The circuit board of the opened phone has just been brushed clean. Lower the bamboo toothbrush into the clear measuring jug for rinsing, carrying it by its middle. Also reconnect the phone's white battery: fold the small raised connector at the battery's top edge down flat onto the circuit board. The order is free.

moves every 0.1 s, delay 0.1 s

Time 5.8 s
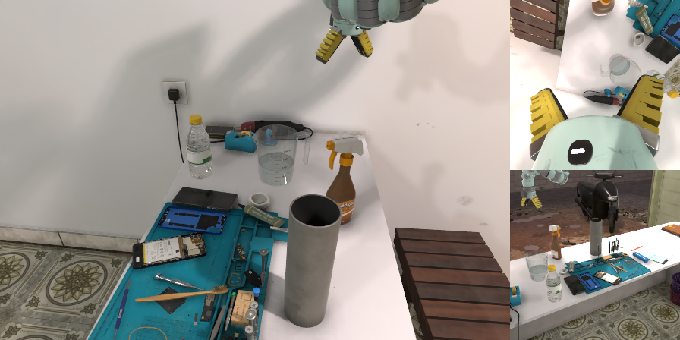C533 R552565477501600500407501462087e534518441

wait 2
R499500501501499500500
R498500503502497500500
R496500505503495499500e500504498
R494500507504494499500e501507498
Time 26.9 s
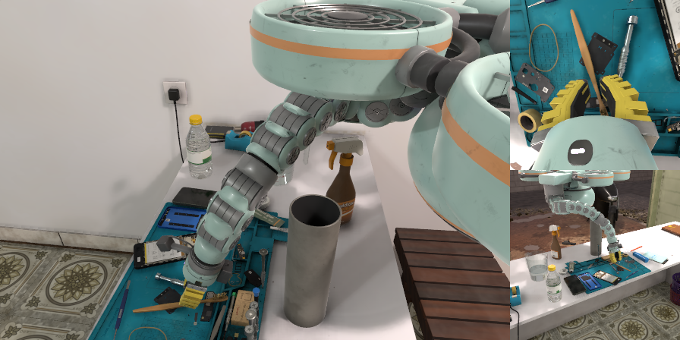C533 R461655375463593501503501600017e504578393

R493509498501492504500
R493512498501492504500
R496513498500494502500
R499511500
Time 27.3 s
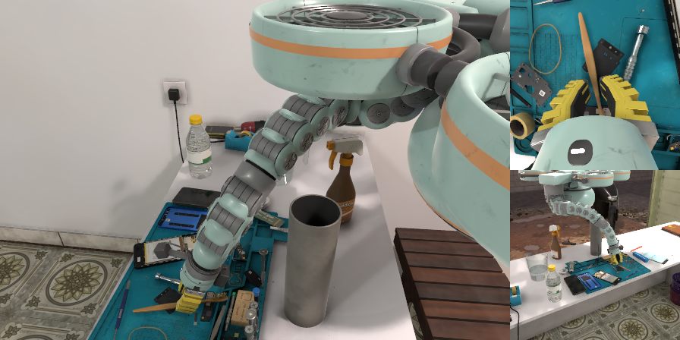C533 R459659374458591497493500600017e503581394

R499508500
R500506500
R500504500
hold
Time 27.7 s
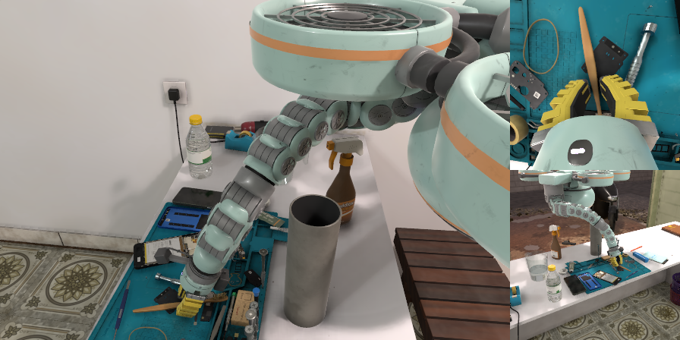C533 R458662374458591497492500600016e503585394

hold
R500503500500501500492
R500503500500501500492
R500503500500500500492
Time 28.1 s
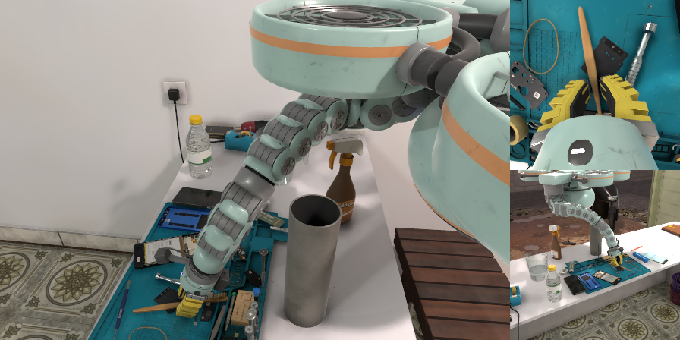C533 R458662374458591497492500600016e503585394

hold
R501503501500500500494
R501503501500501500495
R501503501500501500495
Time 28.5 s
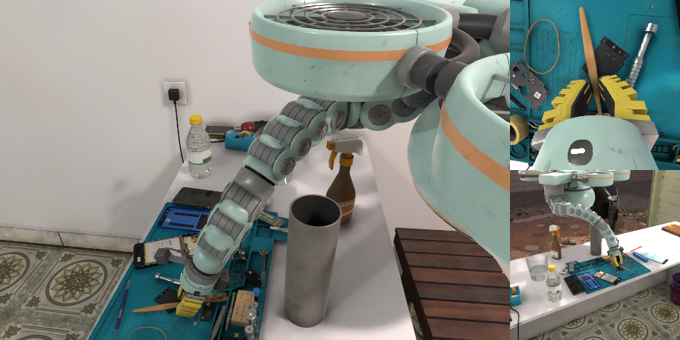C533 R458662374458591496491500600012e503585394

R501503501500500500495
hold
hold
R501502501
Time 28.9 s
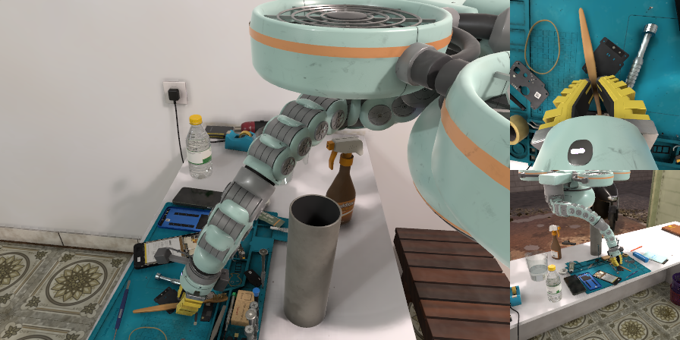C533 R458662374458590496491500600006e503585394

R501497501
R501491501
R500486500
R500486500
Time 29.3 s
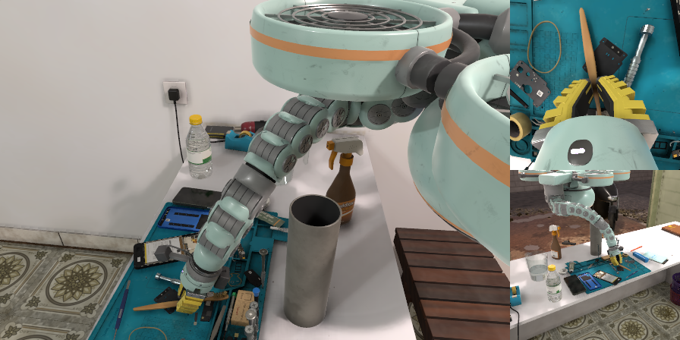C533 R459660374458591496492500600006e503583394

R501492500
R501498501
hold
hold
R501499502500504500500
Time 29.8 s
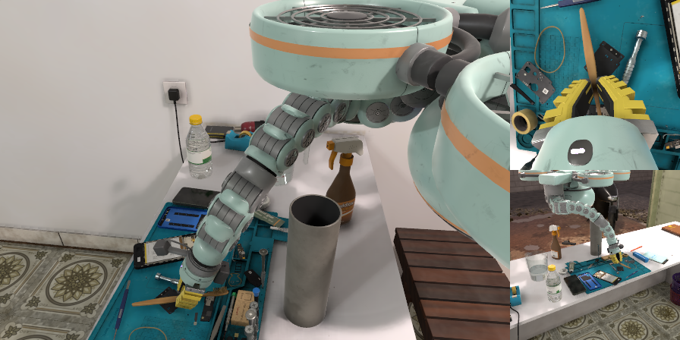C533 R459657375458591496492500600006e504579394

R502498505500508500500
R504497509500513500500
R505496511500516500500
R505496512500518500500
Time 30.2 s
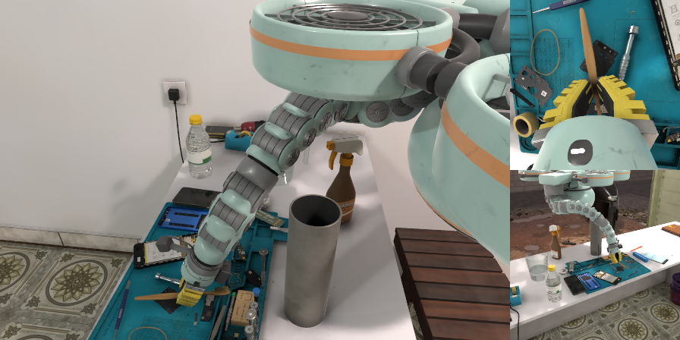C533 R460656377458591501502500600006e504578393

R505497511500519500500
R506499512500519500500
R506499513500519501500
R505500513500519501500
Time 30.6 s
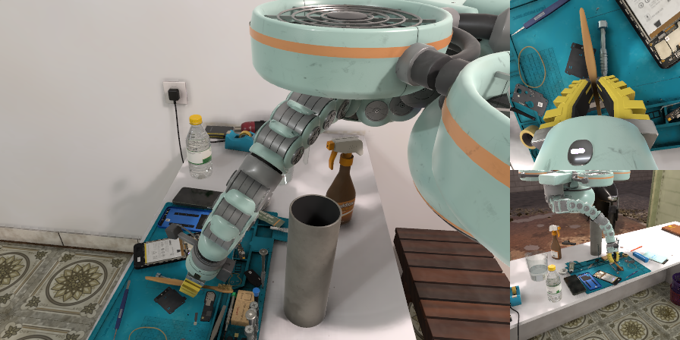C533 R462655381459591511525500597006e506576391

R505501512501518500500
R506501512501518500500
R506501512500519501500
R506501513500519500500
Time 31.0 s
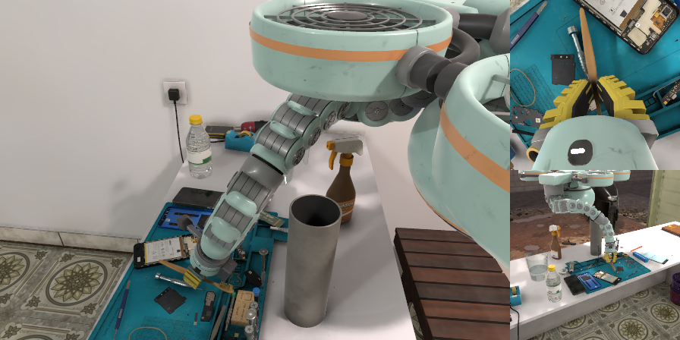C533 R464655387463590523553500585006e506577391

R506501513501519500500
R506501512501518500500
R506502512501518500500
R505503512500518501500e496501500
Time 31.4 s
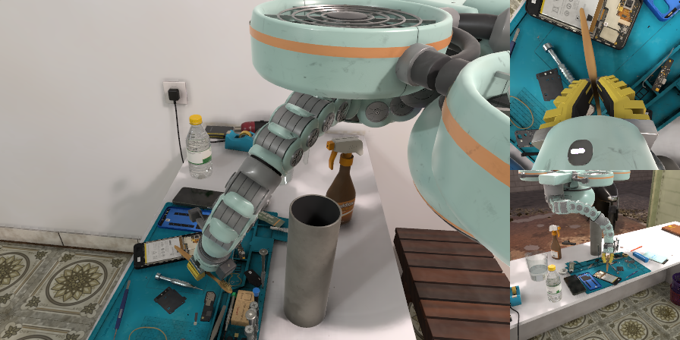C533 R467655392471590533574500567006e505578392

R505505512500517501500
R503509507500511500500
R502513503
R500512500500501500500
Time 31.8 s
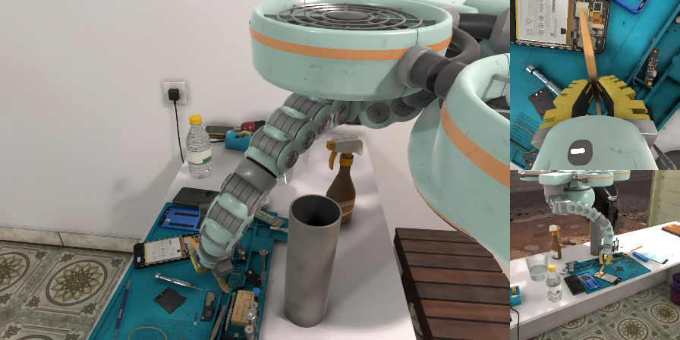C533 R469657397478589539587500549006e503580392

R499508500
R499504500
R501502500
hold
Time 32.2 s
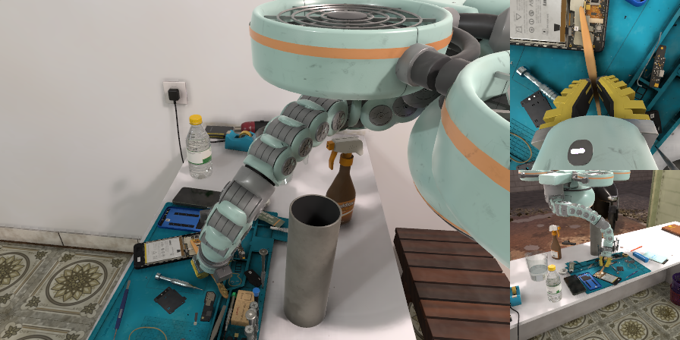C533 R469661397478589539588500548006e503584393

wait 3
R501501500
hold
hold
R501501500500500500514
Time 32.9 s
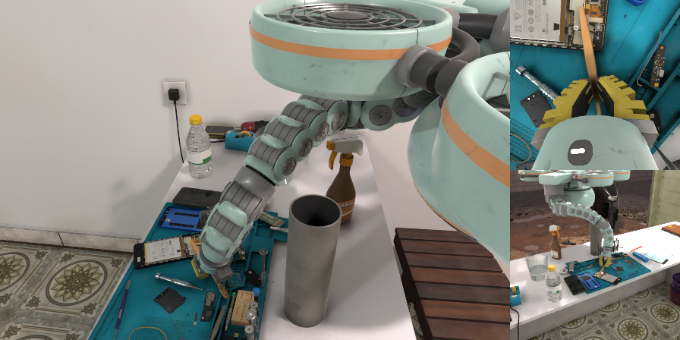C533 R469661397478589539587500548006e503584393

hold
hold
hold
hold
hold
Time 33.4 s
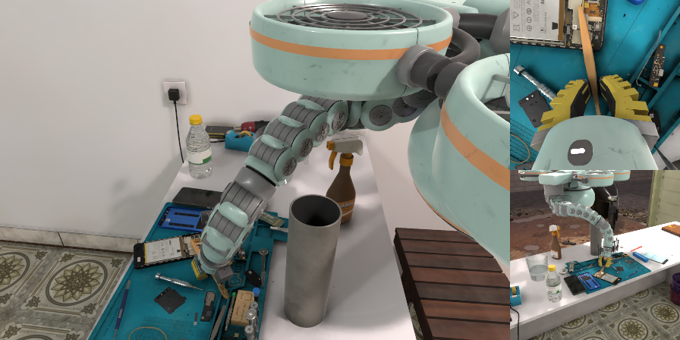C533 R469662397478589539588500548021e503584393

R499497501499500499500
R498492502497500498500
R497491504494500496500
R497494505488499493500
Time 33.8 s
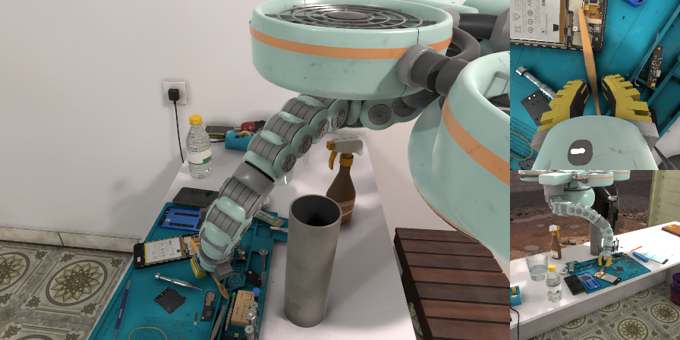C533 R469660397480591537587500548022e503582394

R497497505484499491500
R497499505482500490500
R498499503482500490500
R498499503482500489500
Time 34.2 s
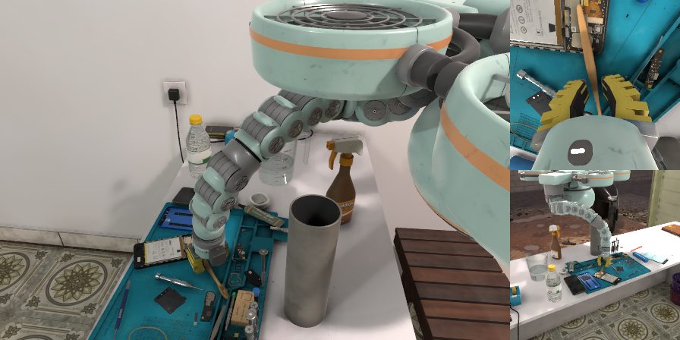C533 R468658399490598518587500549022e499578403

R499500504482500489500
R498500504482500489500
R498500504482500489500
R498499504482500490500e495524525
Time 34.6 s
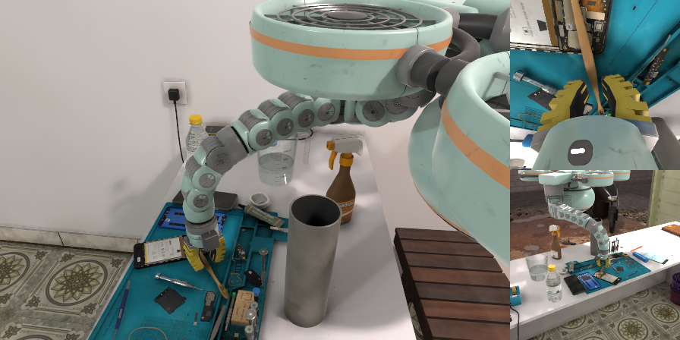C533 R467658400507599489587499549022e496583418

R498499503484500491500e494520516
R498499502487500493500
R499500501492500496500
hold
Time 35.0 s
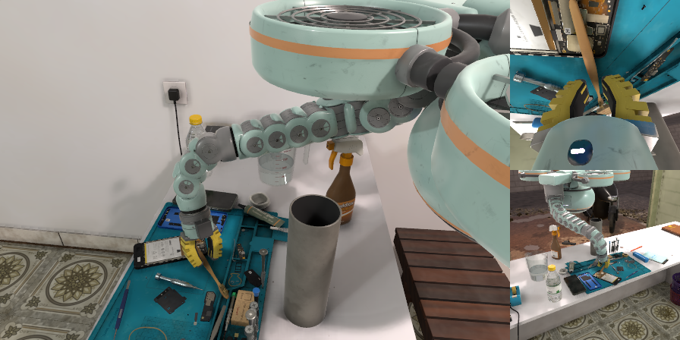C533 R466657401517593468588500548022e494592426

R501500500
hold
hold
hold
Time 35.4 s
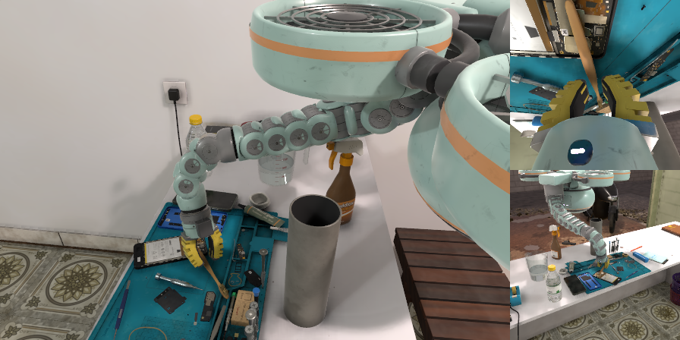C533 R466658402518593467587500548022e494593426

R499500500
hold
R499505499500499500500
R499510499
R500512499
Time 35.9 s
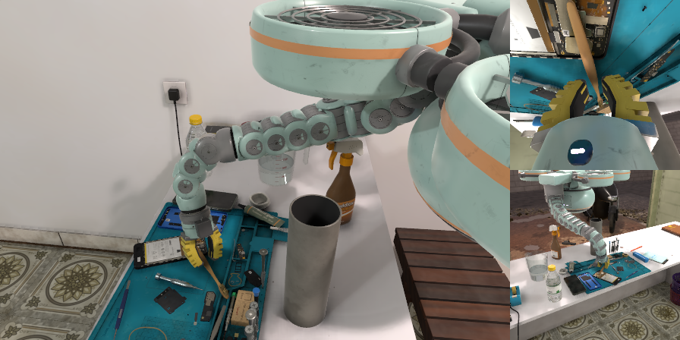C533 R466658402518593467587500549022e494593426

R500511499e496500488
Re497497490
R499501498
R501502499500500500478
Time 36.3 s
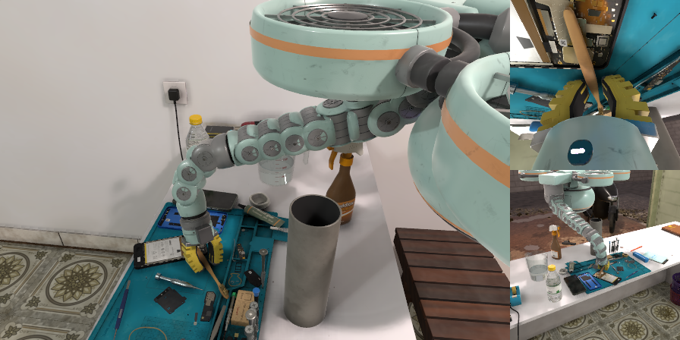C533 R466662402518593468587500549022e492593422

hold
hold
hold
hold
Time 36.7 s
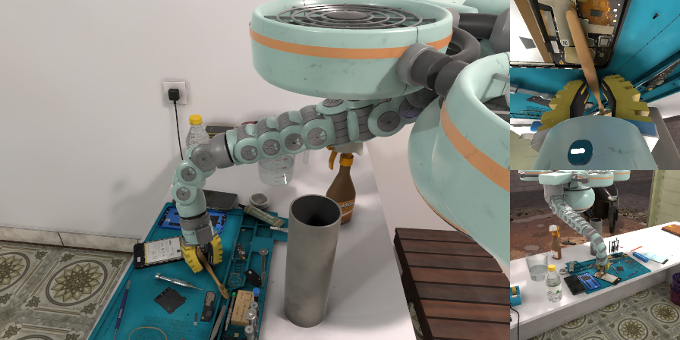C533 R466662402518593468587500549020e492593422

hold
hold
hold
hold
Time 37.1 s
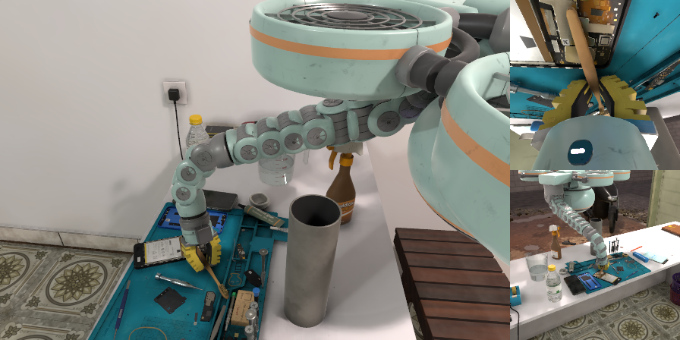C533 R466662402518593468587500549010e492593422

hold
R501498499
R501493499
R499488500
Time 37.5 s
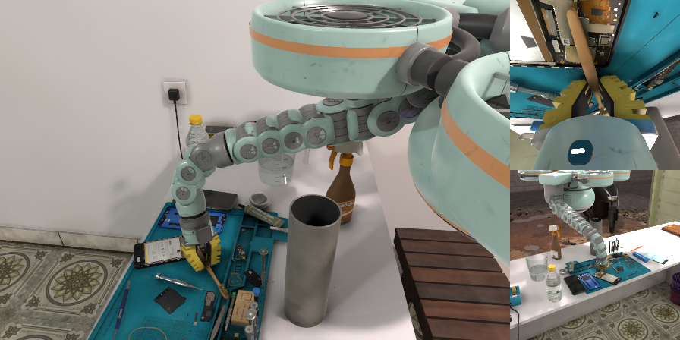C533 R466662401518593468587500549009e491591422

R500488502
R500492501
hold
hold
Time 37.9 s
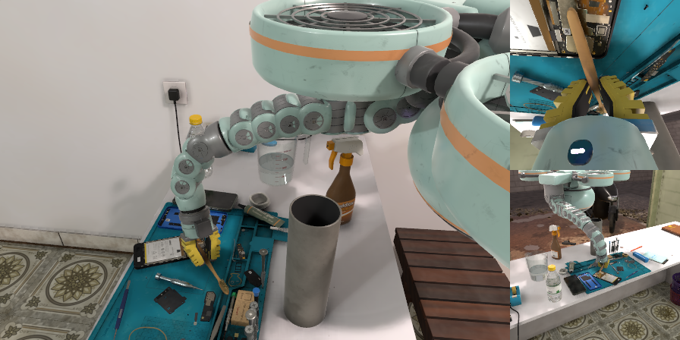C533 R466657402518593468587500549009e489584422

hold
R500497500
R500493500e499493499
R499488500e500490499
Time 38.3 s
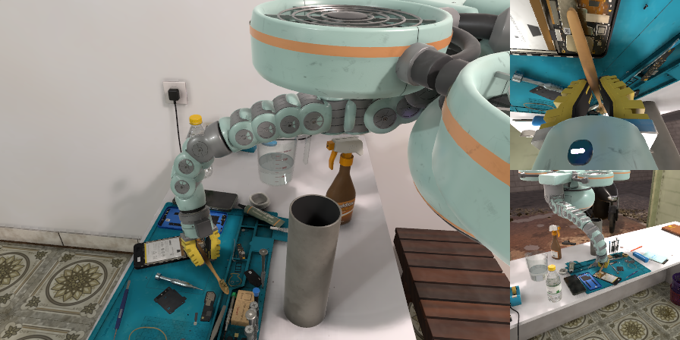C533 R466657401518593467587500549009e489583422

R500484500e501486499
R500480500e500481499
R500475500e500475500
R500472500e499471500
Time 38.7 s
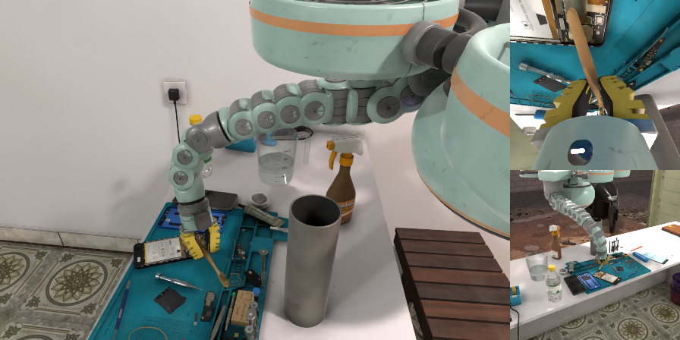C533 R466650401518593467587500549009e489577422

R500470500e498469500
R500473500e499473500
R500475500e500476500
R500477500e500478500
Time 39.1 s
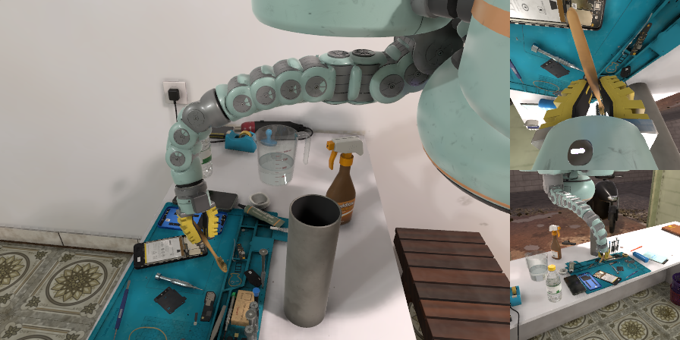C533 R466639401518593468587500549009e489564422

R500477500e500477500
R500477500e500478500
R500477500e500477500
R500477500e500477500
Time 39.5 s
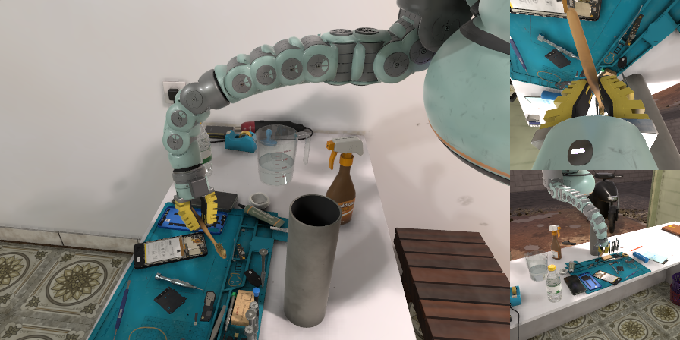C533 R466629401518593468587500549009e489555422

R500477500e500477500
R500477500e500477500
R500477500e500478500
R500478500e500478500
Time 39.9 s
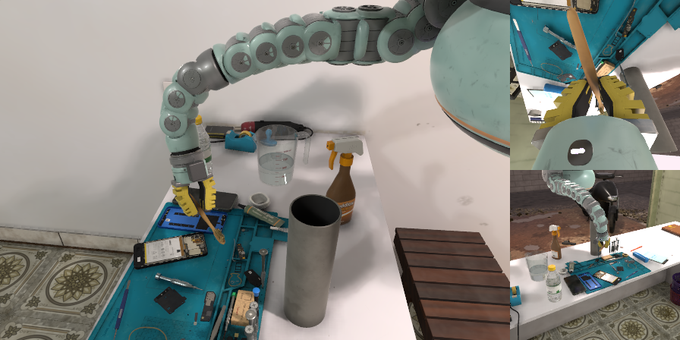C533 R466619401518593468587500549009e489545422

R500479500e500479500
R500479500e500480500
R500477500e500478500
R500477500e500477500
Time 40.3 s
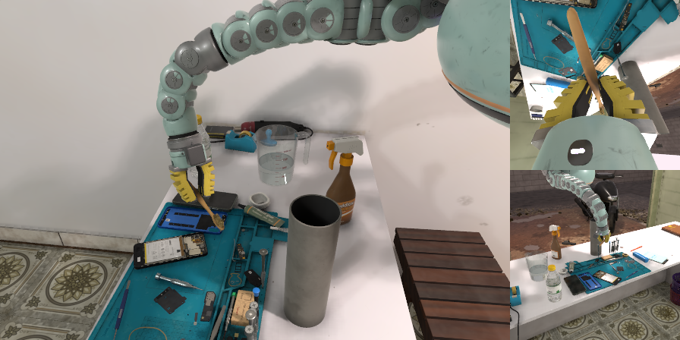C533 R466610401518593468587500549009e489536422

R500477500e500476500
R500479500e500479500
R500481500e500482500
R500484500e501486500
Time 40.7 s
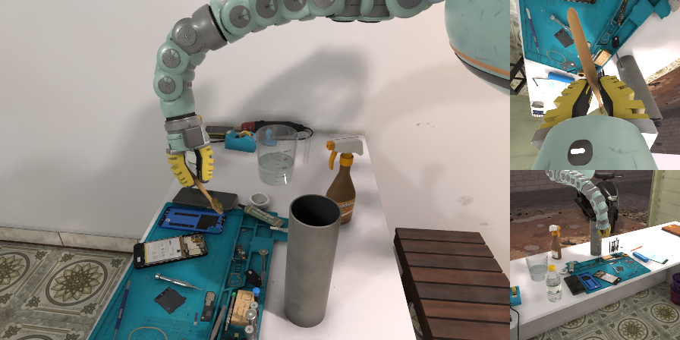C533 R466600401518593468587500549009e489526422

R500488500e501490500
R500493500e501494500
hold
hold
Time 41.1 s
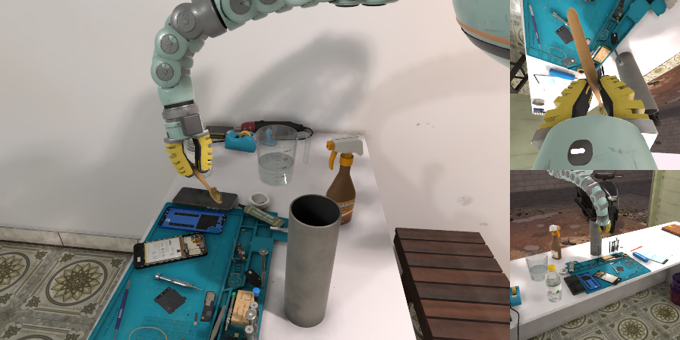C533 R466595401518593468587500549009e490522422

R500499500
hold
hold
hold
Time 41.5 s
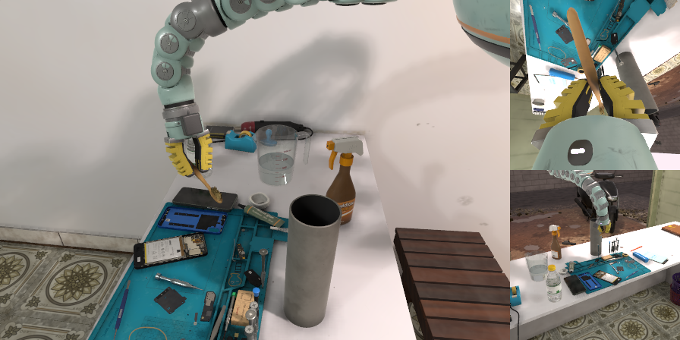C533 R466595401518593468587500549009e489522422

hold
Re500499496
hold
Re501501493
R500500500
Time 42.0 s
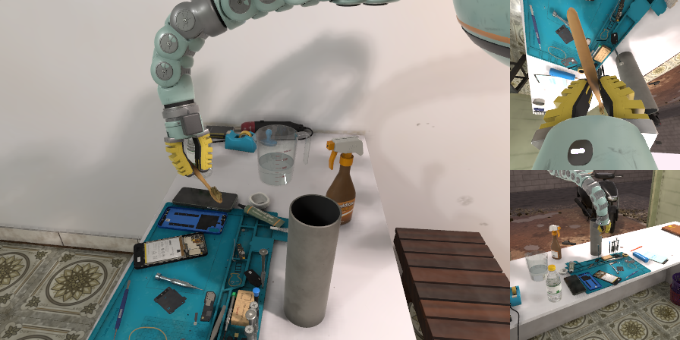C533 R466595402518593467587500549009e489522421

R501500498e503503493
Re503504494
R501500499
Re504508496
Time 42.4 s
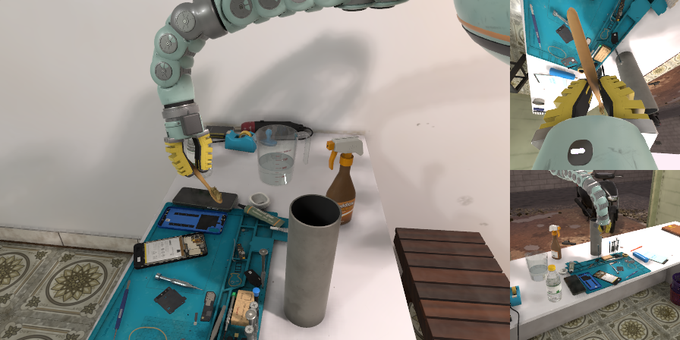C533 R466595401518593468587500549009e491523419

hold
Re506514497
Re507514499
R501501500e506516501
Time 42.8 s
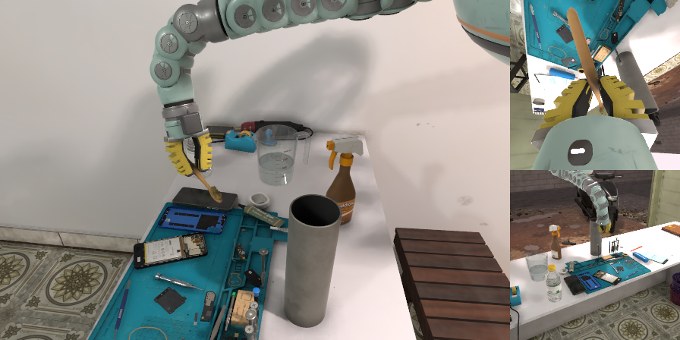C533 R466595402518593468587500549009e492526418

Re504513503
Re503513505
R500500500
R503501505e506512507
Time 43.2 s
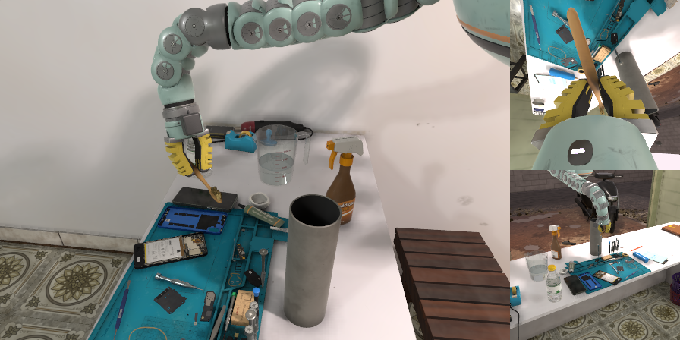C533 R466595401518593468587500549009e495532418

R505501512502500501500
R509502521504500502500
R511502526505500503500
R514503533506500503500
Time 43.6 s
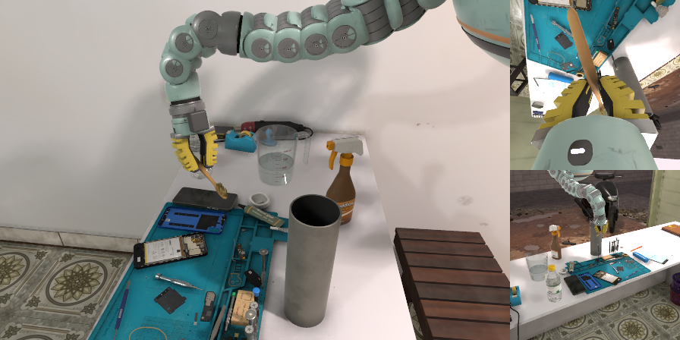C533 R469595407516594471587500549009e499538422

R517503541507501504500
R521504549508501504500
R523505553509501504500
R524505553510500504500e531502538
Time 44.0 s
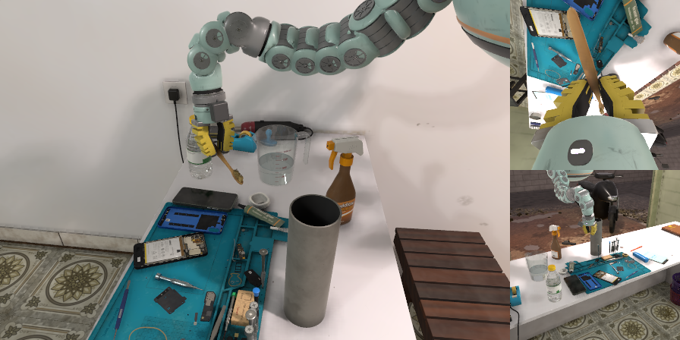C533 R476596425510598482588500548009e510546435

R523505552510500505500e532493538
R523503554510500505500
R523502555510501506500
R522504552509501505500
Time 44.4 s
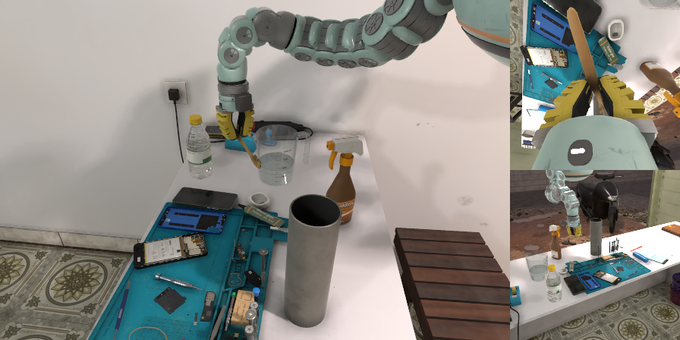C533 R485598444504600494588499548009e523546450

R522504552509500505500e531506525
R522504553509501505500e533507523
R522503552510501506500e533508519
R522503553510501506500e532506517
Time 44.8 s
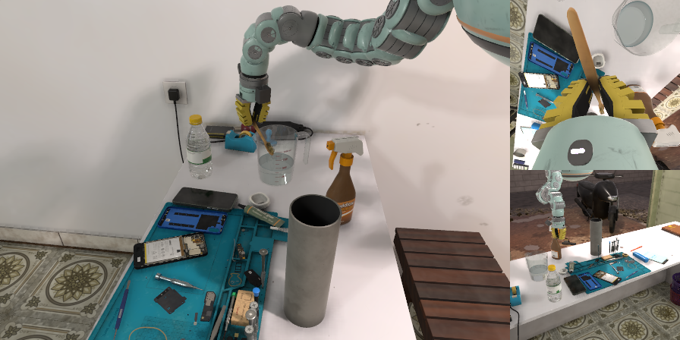C533 R496599468495599509588500547009e537547461

R523503552510501506500e531507514
R522503552510501505500e530508511
R521503548509500505500e525507510
R517502542508500505500e520506508
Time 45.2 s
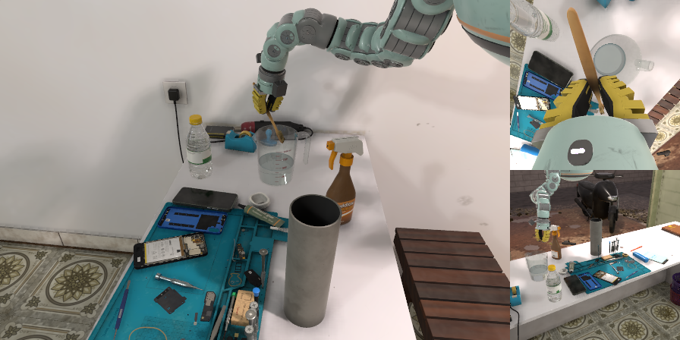C533 R506601489489597523589499546009e550550467

R513501531506501503500e514505504
R507501519504500502500
R502500508
R501500502
